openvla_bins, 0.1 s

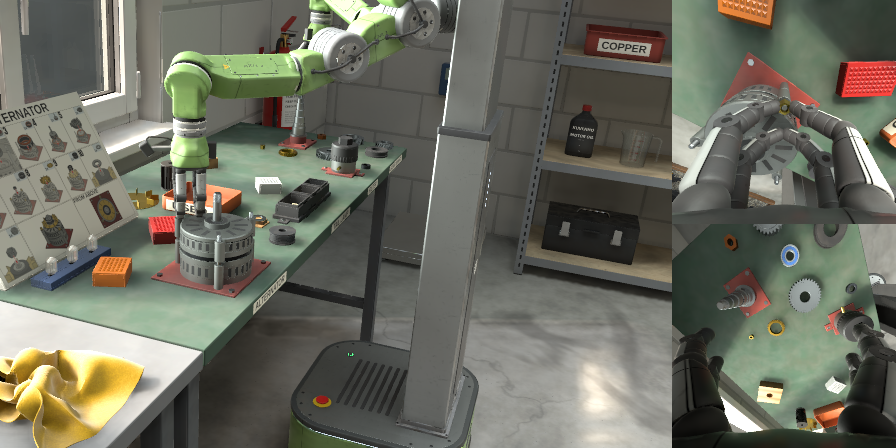R -57 -441 2183, -8 93 36, 68 31 -66, 126, tips 19 -83 141, 18 82 142, -18 83 142, -18 -83 141. L -281 -27 1414, -8 93 36, -27 -37 89, 8, tips 18 12 146, 18 -11 146, -18 -6 146, -18 5 146. Base. Camera 614, 8 -93 -36

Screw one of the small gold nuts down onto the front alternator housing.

128 128 128 128 128 128 255 128 128 128 128 128 128 128 128 128 128 128 128 128 129 125 125 169 144 0 128 128 128 128 128 128 128 128 128 128 128 128 128 128 128
